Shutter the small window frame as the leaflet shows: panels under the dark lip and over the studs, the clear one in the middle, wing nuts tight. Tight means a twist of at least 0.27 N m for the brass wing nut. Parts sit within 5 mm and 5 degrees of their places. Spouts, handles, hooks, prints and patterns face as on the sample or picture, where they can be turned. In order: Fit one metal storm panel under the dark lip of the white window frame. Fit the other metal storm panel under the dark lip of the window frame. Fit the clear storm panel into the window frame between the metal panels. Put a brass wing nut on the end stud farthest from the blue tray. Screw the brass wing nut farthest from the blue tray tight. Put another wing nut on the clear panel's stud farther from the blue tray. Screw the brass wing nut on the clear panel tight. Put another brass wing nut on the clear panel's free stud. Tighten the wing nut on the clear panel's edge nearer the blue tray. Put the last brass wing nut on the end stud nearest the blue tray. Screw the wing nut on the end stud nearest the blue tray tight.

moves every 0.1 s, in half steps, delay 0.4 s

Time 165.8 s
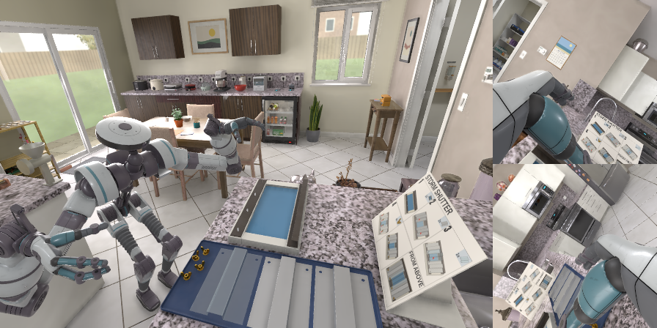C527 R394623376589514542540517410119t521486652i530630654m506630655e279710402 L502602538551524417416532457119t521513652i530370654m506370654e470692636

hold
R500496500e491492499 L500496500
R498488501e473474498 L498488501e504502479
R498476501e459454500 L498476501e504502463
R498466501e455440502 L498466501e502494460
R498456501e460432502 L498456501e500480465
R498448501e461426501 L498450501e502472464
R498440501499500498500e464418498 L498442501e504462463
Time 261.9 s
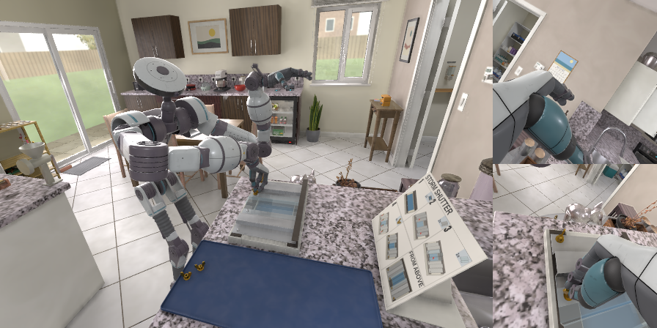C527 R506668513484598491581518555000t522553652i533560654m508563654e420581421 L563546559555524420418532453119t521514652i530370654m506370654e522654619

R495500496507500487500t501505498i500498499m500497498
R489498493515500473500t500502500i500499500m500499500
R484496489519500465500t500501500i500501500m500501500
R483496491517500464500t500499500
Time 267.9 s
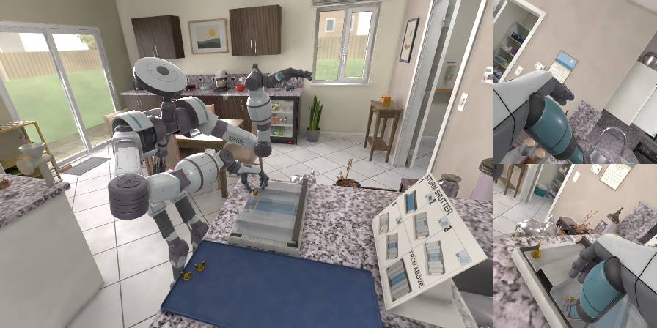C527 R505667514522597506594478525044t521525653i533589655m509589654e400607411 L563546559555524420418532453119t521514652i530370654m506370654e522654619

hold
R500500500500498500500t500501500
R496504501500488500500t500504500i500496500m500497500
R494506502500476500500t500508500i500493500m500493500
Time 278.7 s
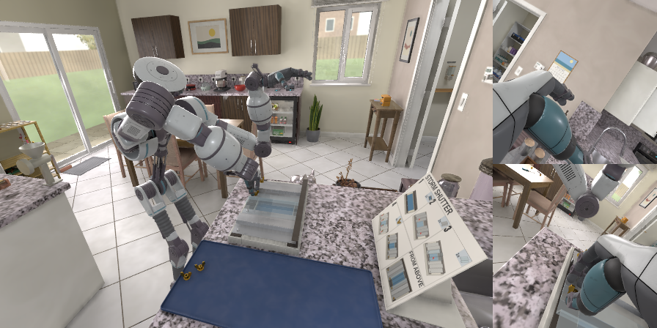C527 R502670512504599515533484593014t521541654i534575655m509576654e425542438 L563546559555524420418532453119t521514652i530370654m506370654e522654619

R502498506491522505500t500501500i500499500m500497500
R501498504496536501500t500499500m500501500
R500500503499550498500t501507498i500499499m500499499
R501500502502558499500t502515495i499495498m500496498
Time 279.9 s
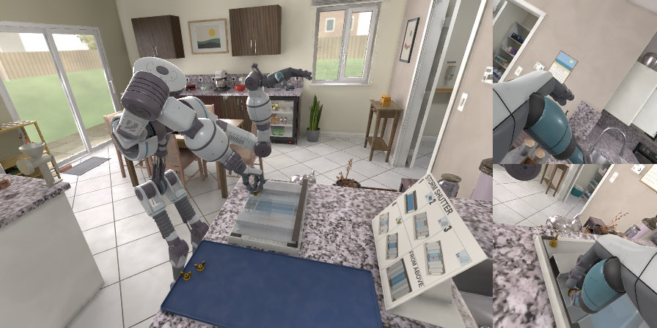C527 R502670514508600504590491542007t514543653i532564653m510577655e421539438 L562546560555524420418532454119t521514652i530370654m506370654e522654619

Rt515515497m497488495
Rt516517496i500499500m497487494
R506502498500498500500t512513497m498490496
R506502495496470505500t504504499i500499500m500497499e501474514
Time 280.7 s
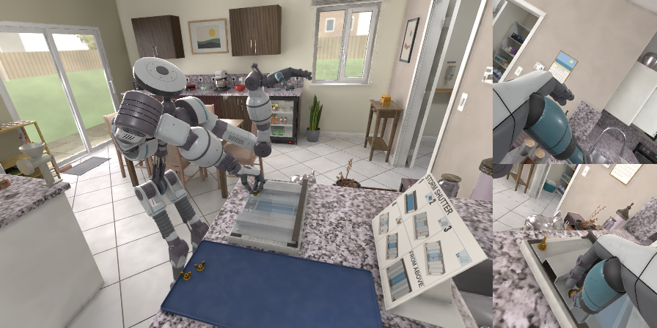C527 R502670514512599505592487536007t514543653i532564653m510578656e418546431 L562546559555524420418532453119t521514652i530370654m506370654e522654619

R502498499492470509500t505494500i501510501m499504499
R501498502492470509500t506492501i501514502m499506499e531464559
R500500500493468508500t505494501i501511501m499503499e521488530
R499500496498466504500t503497500m499500499
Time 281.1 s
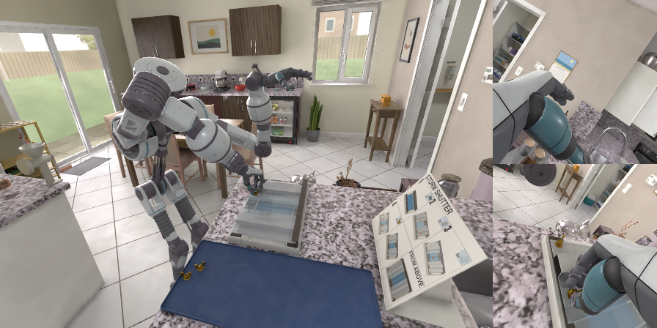C527 R503670513504600503575495566012t513541653i532567653m511580656e424533444 L563546560555524420418532453119t521514652i530370654m506370654e522654619

R498502494503472500500t502499500
R499500496504484499500i500501500
R500500500502494499500m500499500
hold
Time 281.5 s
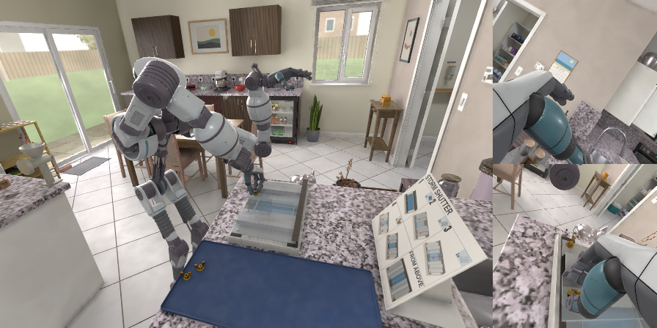C527 R503670513499600499559501581028t520534653i534581654m509584655e428530450 L563546560555524420418532453119t521514652i530370654m506370654e522654619

hold
hold
R499490498
R499478498
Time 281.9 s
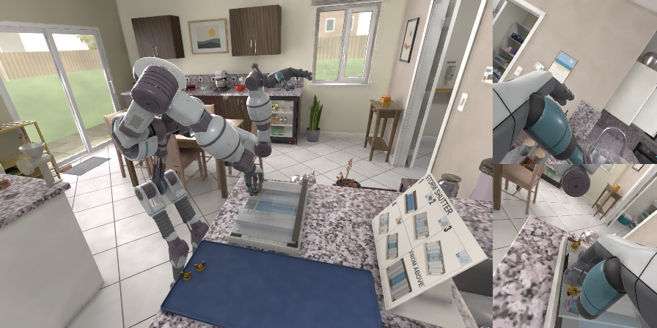C527 R502670513500600501553500585028t521533653i534582654m509583654e428532448 L562546559555524420418532453119t521514652i530370654m506370654e522654619

R500458500
R500446500
R501428502
R500422500
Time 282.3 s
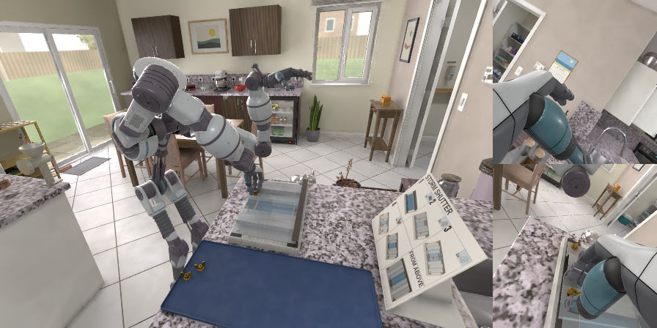C527 R502668513500600500553500585028t521533653i534582654m509582654e427531449 L563546559555524420418532454119t521514652i530370654m506370654e522654619

R500424500e464452518
R500436500e465466507
R500454500e474480500
R502470499e483490498
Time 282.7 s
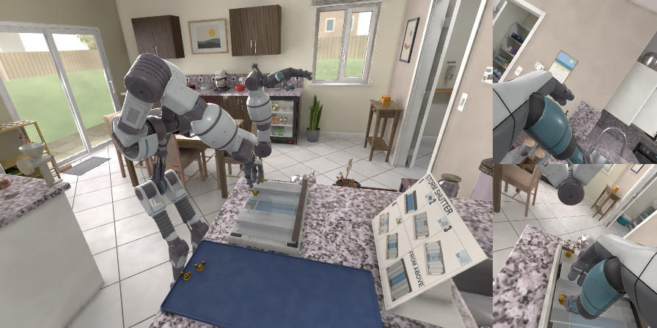C527 R502654513500600500553500585028t521533653i534582654m509582654e420521452 L563546559555524420418532453119t521514652i530370654m506370654e522654619

R500484500e490494497
Re497500500
hold
hold
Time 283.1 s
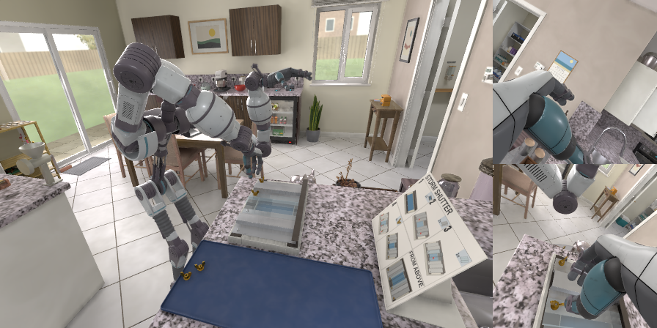C527 R502644513500600500553500585028t521533653i534582654m509582654e415516453 L562546559555524420418532453119t521514652i530370654m506370654e522654619

hold
hold
R501498502502500499500
R504496505505500496500
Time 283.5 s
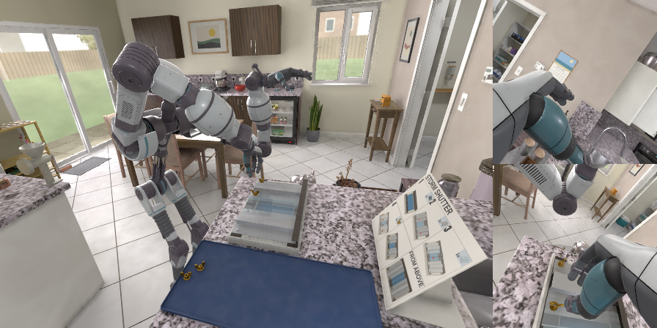C527 R502643513500600500553500585028t521533653i534582654m509582654e414516453 L563546559555524420418532453119t521514652i530370654m506370654e522654619

R505494509506502495500
R505494509509502493500
R506492511511502491500e487522467
R506490511514502489500e484528459
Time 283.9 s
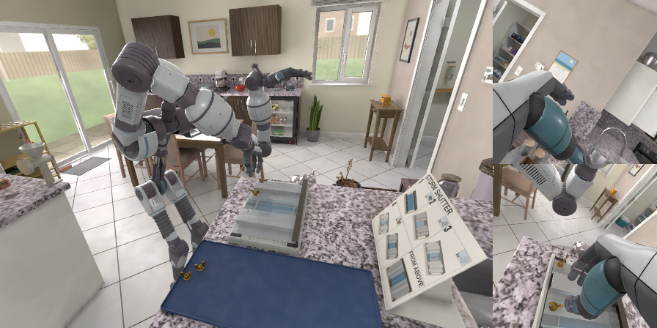C527 R503643513501600502553498585028t521533653i534582654m509582654e414516452 L563546560555524420418532453119t521514652i530370654m506370654e522654619

R509484511516504488500e480532455
R509482508517506486500e474540447
R509480505516506485500e471546444
R510478500518508484500e466550440
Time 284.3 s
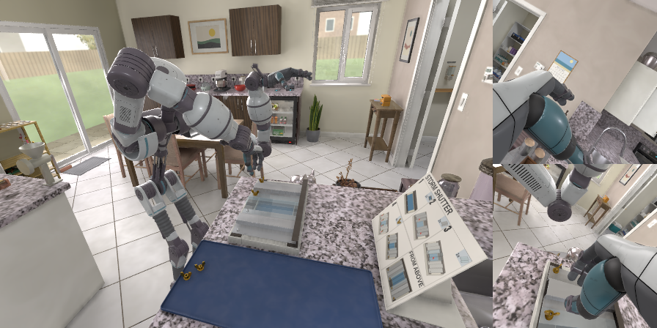C527 R504641516507599509554489584028t521533653i534582654m509582654e411520446 L563546559555524420418532454119t521514652i530370654m506370654e522654619

R510474497518510484500e462554438
R510474490516512482500e458562436
R508474481516514482500e451564437
R506474472516516482500e445570436
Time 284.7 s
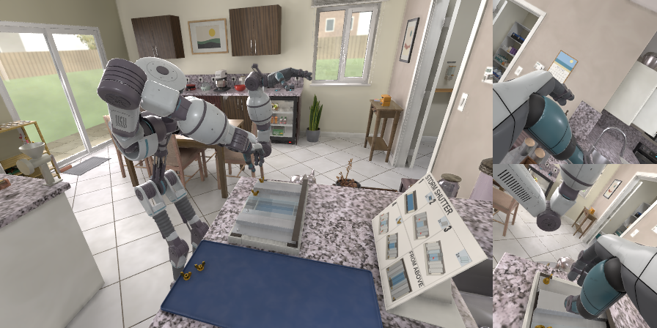C527 R507637518518596520555474579028t521533653i534582654m509582654e406529435 L563546559555524420418532454119t521514652i530370654m506370654e522654619

R504474466515518483500e443574440
R502474458513520485500e433574440
R496478450512520486500e429578444
R493480442510522487500
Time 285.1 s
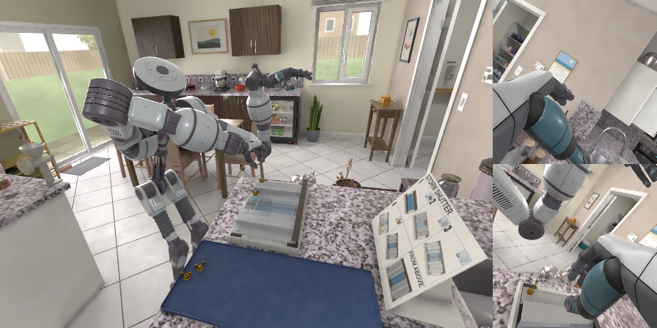C527 R509631515531591528559459570028t521533653i534582654m509582654e396541423 L563546559555524420418532454119t521514652i530370654m506370654e522654619

R488484436507522489500
R483490432505524491500e419576461
R478494429502524493500e419580467
R469504425502522496500e415578472
